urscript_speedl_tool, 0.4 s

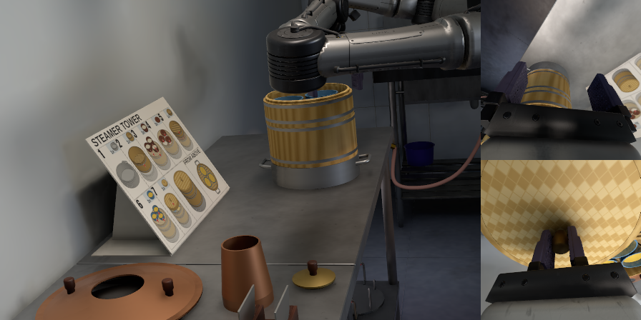R 219 261 1964, 0 100 0, 49 0 -87, 23. L 175 273 1472, -1 100 0, -97 -1 -23, 94. Base. Camera 557, -3 27 96, 99 13 0

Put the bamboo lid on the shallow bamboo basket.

speedl(in_tool([-0.166, 0.142, -0.030, 0.00, -0.02, -0.13]), a=5) # right
rq_move(228) # right
speedl(in_tool([0.045, 0.004, 0.002, 0.00, 0.00, 0.00]), a=5) # left
rq_move(0) # left
set_base([0.000, 0.000, 0.000])
